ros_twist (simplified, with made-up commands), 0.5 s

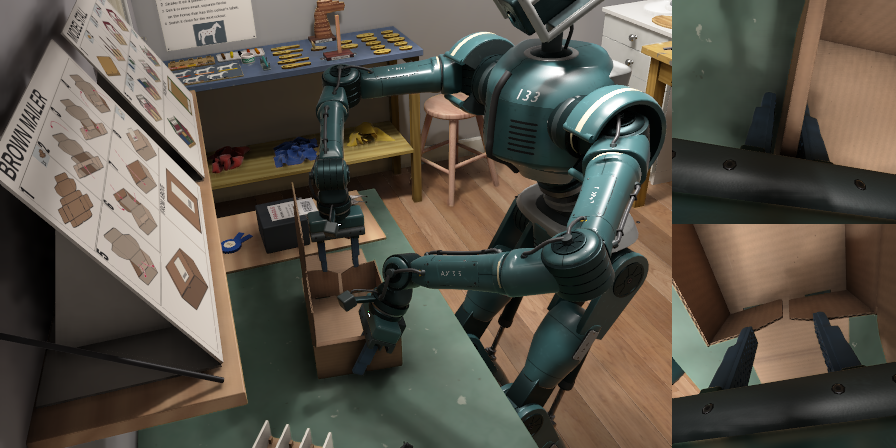R 477 -61 85, 1 2 -100, 97 -22 1, 56. L 540 175 25, 46 -7 -89, -25 -97 -6, 18. Base. Camera 850 1035 884, -28 -81 -52, -93 37 -9

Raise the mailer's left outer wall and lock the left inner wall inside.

right_twist: {linear: {x: 0.000, y: 0.000, z: 0.000}, angular: {x: 0.00, y: 0.00, z: 0.00}}
right_gripper: {position: 0.056}
left_twist: {linear: {x: -0.001, y: 0.001, z: 0.003}, angular: {x: -0.01, y: 0.00, z: 0.00}}
left_gripper: {position: 0.008}
cmd_vel: {linear: {x: 0.000, y: 0.000}, angular: {z: 0.000}}
